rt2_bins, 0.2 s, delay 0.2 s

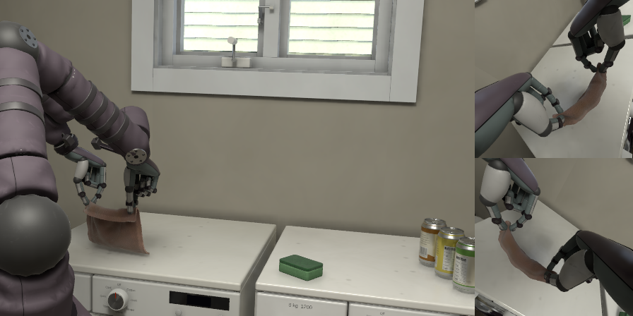R 429 301 138, -7 7 -99, 68 73 0, 0, tips 15 31 140, 16 48 141, 7 38 66, -9 36 58, -23 35 52. L 365 426 139, 2 -10 -99, -99 -13 0, 0, tips 16 -27 139, 20 -43 140, 7 -38 66, -9 -36 58, -23 -35 52. Camera -119 -981 467, 56 82 -14, 83 -56 4

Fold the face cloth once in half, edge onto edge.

0 152 141 117 128 128 128 254 128 128 128 128 128 128 128 128 128 128 128 128 128 128 128 152 140 116 128 128 128 255 128 128 128 128 128 128 128 128 128 128 128 128 128 128 128
